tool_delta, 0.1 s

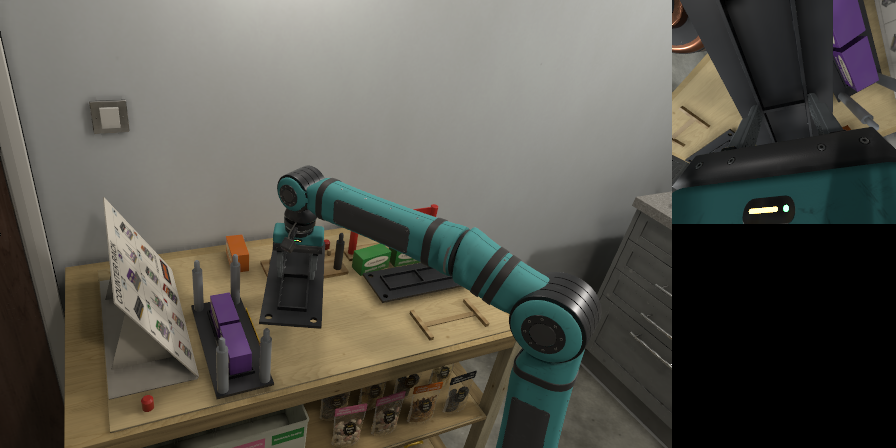R -18 766 996, 0 100 0, -100 0 1, 63. Camera 985, 5 53 85, 100 -10 0

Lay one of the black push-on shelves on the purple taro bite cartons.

R517564496500500481492
